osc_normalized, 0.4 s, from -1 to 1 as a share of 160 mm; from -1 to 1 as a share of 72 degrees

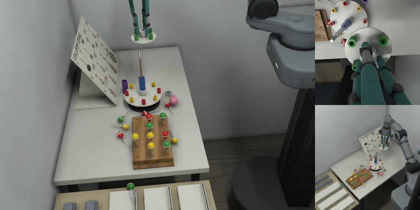R 652 -134 316, -2 9 -100, 71 -70 -8, 33. Base. Camera 512 1086 906, 6 -77 -63, -100 -4 -4

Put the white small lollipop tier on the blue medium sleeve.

[0.012, 0.062, -0.001, 0.000, 0.000, 0.000, 0.63, 0.000, 0.000, 0.000]
